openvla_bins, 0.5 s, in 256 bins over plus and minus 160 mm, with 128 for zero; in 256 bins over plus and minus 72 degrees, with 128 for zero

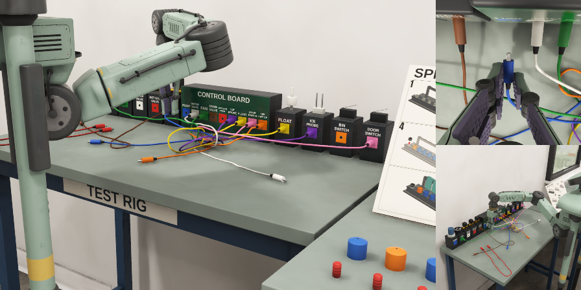R -134 -107 1595, 3 95 31, 83 15 -53, 11. Base. Camera 394, 1 -96 -26

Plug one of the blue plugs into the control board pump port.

134 135 140 128 129 129 1 128 128 128
